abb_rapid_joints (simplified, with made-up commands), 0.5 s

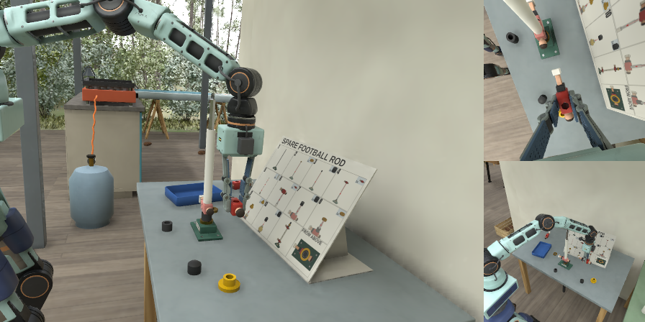R joints 18 70 -25 54 27 61 -129, 609 -314 154, -1 1 -100, 100 -3 -1, 24. Torso joints 408. Base. Camera 312 -1081 453, 36 90 -23, 93 -35 7
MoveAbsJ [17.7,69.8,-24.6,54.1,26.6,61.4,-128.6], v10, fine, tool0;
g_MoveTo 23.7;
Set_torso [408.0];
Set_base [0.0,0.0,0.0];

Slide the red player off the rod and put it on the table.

MoveAbsJ [19.3,80.7,-21.6,50.5,26.5,53.2,-128.0], v300, fine, tool0;
g_MoveTo 13.0;
Set_base [0.2,0.2,0.0];
